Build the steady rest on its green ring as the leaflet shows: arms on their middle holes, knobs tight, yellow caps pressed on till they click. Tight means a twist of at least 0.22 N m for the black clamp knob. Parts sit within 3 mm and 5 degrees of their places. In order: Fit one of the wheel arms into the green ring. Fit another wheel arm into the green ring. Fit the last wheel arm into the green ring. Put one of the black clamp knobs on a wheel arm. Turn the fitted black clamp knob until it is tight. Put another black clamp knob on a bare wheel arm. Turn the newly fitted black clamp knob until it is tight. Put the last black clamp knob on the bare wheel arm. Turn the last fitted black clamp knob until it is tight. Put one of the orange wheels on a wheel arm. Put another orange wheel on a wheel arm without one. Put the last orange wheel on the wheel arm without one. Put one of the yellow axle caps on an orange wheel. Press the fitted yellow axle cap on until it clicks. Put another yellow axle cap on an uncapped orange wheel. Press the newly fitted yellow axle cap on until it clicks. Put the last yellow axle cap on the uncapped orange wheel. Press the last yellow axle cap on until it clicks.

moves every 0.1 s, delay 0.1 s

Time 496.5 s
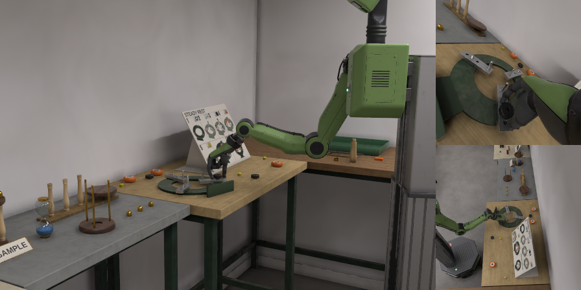C511 R501627750500600500403500525012t495528625i534565626m506544569r490542561e596593739

Rt512515499i492486496
Rt514509500i492487496
hold
hold
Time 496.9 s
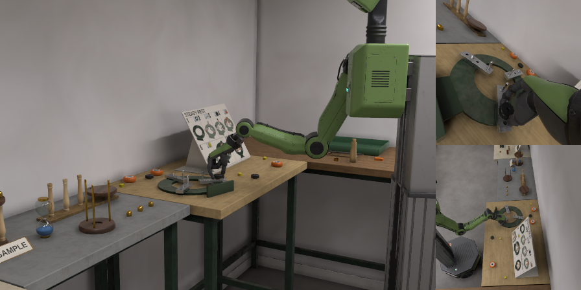C511 R501627750500600500403500525005t500533625i532563625m506544569r490542561e596593739

Ri493488496
hold
hold
hold
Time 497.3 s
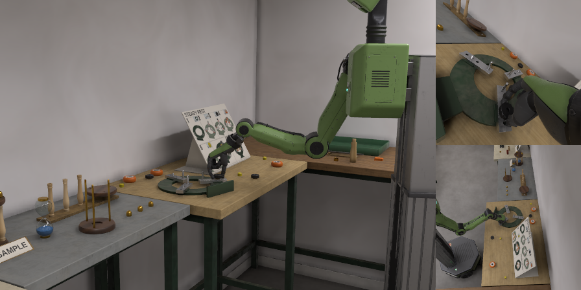C511 R501627750500600500403500525008t501531625i530564625m506544569r490542561e596593739

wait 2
Rt507514497i494485495
Rt504509499i497490497
Rt497501499i501498499
Rt495497500i504502500
Rt498495500i500504500
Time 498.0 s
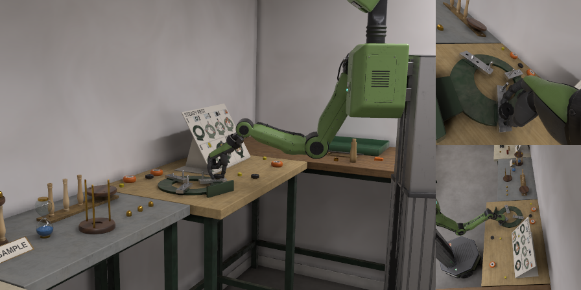C511 R501627750500600500403500525007t500532624i531564625m506544569r490542561e596593739

Rt505492500i494506500
Rt514492500i487507500
Rt516493500i484506500
Rt498501500i501499500
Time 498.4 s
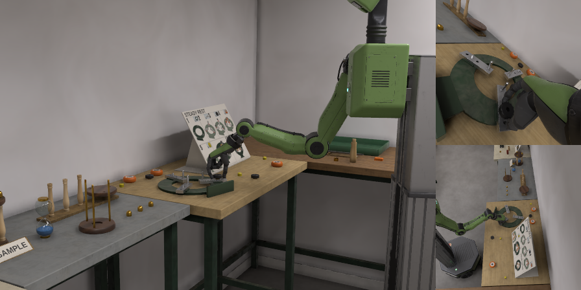C511 R501627750500600500403500525017t503525625i526570625m506544569r490542561e596593739

Rt502499500i497500500m500499503r500499502
Rt504498500i496500500m500499505r500499504
Rt509497499i493502500r500499504
Rr500499503
